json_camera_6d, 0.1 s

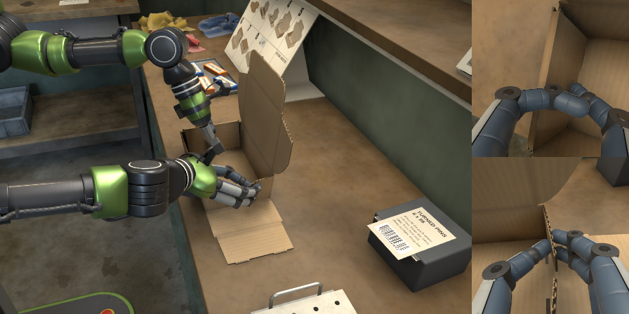R 28 62 769, 84 24 49, 29 56 -78, 0, tips 0 -6 144, 12 9 147, -12 10 147. L -64 -53 925, 19 48 86, 38 77 -51, 10, tips 0 31 147, 12 20 103, -12 -12 148. Base. Camera 554, 0 -80 -60
{"right": {"position": [0.028, 0.062, 0.769], "rotation": [0.460, -0.792, -0.401, 0.290, 0.561, -0.776], "gripper": 0.000, "thumb": [0.000, -0.006, 0.144], "index": [0.012, 0.009, 0.147], "middle": [-0.012, 0.010, 0.147]}, "left": {"position": [-0.064, -0.053, 0.925], "rotation": [0.907, -0.420, 0.037, 0.378, 0.770, -0.514], "gripper": 0.010, "thumb": [0.000, 0.031, 0.147], "index": [0.012, 0.020, 0.103], "middle": [-0.012, -0.012, 0.148]}, "base": [0.000, 0.000, 0.000]}

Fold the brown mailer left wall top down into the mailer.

{"right": {"position": [0.028, 0.063, 0.769], "rotation": [0.463, -0.792, -0.399, 0.290, 0.561, -0.775], "gripper": 0.000, "thumb": [0.000, 0.005, 0.139], "index": [0.012, -0.001, 0.142], "middle": [-0.012, -0.001, 0.143]}, "left": {"position": [-0.064, -0.052, 0.925], "rotation": [0.907, -0.420, 0.039, 0.379, 0.769, -0.515], "gripper": 0.006, "thumb": [0.000, 0.030, 0.147], "index": [0.012, 0.020, 0.100], "middle": [-0.012, -0.005, 0.145]}, "base": [0.000, 0.000, 0.000]}
